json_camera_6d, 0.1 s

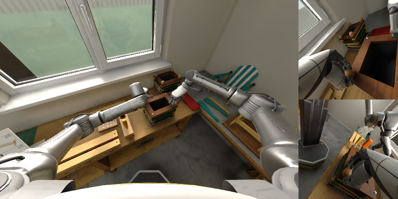R 202 33 767, 1 65 76, -91 32 -27, 24, tips 15 31 134, 25 71 135, 6 71 135, -11 68 132. L -32 4 787, 0 66 75, -20 74 -64, 24, tips 15 -30 133, 25 -69 135, 6 -71 135, -11 -67 132. Base. Head 0 49. Camera 786, 0 -66 -75
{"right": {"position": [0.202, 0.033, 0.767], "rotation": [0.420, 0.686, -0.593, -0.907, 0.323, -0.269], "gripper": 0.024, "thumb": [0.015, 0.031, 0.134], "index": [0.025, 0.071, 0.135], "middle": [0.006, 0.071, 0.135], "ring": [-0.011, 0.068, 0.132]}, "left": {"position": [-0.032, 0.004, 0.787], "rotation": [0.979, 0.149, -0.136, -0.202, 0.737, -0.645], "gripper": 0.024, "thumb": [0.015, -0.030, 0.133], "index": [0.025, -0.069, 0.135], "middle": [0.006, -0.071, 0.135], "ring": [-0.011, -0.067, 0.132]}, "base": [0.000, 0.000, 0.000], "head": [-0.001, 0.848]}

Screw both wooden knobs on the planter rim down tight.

{"right": {"position": [0.202, 0.034, 0.766], "rotation": [-0.081, 0.753, -0.653, -0.997, -0.056, 0.059], "gripper": 0.009, "thumb": [0.016, 0.044, 0.130], "index": [0.024, 0.064, 0.133], "middle": [0.006, 0.068, 0.134], "ring": [-0.011, 0.068, 0.132]}, "left": {"position": [-0.033, 0.003, 0.787], "rotation": [0.755, 0.494, -0.430, -0.655, 0.573, -0.492], "gripper": 0.009, "thumb": [0.016, -0.043, 0.130], "index": [0.024, -0.060, 0.132], "middle": [0.006, -0.064, 0.133], "ring": [-0.011, -0.066, 0.132]}, "base": [0.000, 0.000, 0.000], "head": [-0.004, 0.848]}
